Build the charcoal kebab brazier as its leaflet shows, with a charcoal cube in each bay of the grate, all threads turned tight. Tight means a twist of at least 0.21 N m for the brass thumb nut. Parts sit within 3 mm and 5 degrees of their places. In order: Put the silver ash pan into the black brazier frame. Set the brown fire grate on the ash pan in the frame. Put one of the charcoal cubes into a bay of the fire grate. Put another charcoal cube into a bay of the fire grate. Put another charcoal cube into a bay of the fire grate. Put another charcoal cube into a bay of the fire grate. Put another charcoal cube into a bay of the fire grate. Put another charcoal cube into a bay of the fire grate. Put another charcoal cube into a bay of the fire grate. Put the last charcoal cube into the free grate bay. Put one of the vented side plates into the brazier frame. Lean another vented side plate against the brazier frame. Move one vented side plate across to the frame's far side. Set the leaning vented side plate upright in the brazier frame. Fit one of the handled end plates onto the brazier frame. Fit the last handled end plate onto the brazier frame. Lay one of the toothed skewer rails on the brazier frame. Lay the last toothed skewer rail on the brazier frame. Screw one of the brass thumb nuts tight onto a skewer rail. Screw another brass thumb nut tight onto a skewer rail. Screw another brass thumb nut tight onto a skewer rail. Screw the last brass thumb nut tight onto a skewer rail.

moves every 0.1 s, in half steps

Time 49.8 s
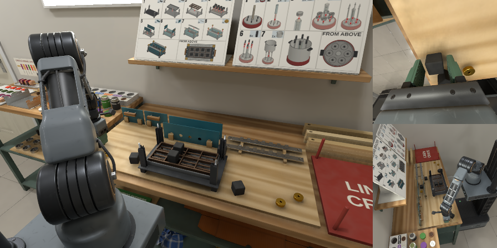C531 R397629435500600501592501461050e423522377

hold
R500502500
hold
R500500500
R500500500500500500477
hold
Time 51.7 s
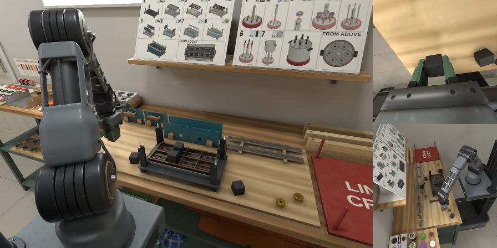C531 R420617429499600501592501462033e435510368

R594466473498498498500
R594466471
R594466471500498500500
R594464471500496500500
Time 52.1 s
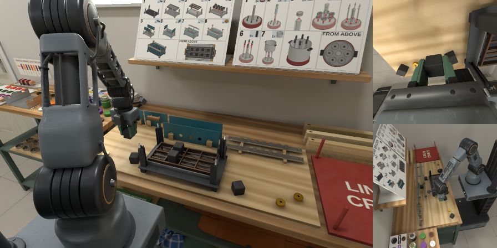C531 R437611424500600501593501463033e444503359

R596464472
R596466472500498498500
R594466471
R592468473500498498500
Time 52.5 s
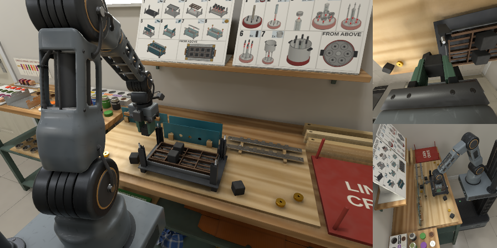C531 R457603418500600501594501465033e451499351

R582482475
R565502481
R539530489
R518552497
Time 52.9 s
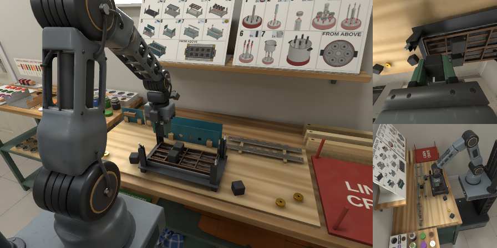C531 R474602413500600501594500465033e455499349

R506556500
R502546500
R500524500
R500508500
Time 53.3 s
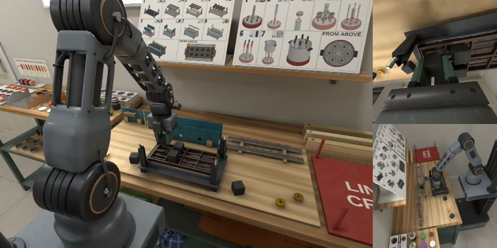C531 R475612413500600501594500465033e457502355

hold
hold
R500514500
R500528498498498500500
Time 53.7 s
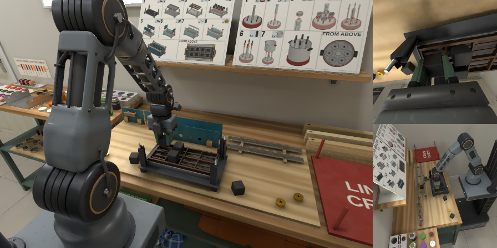C531 R475614413500600501594500466033e457502356

R500530498
R500522500
hold
hold
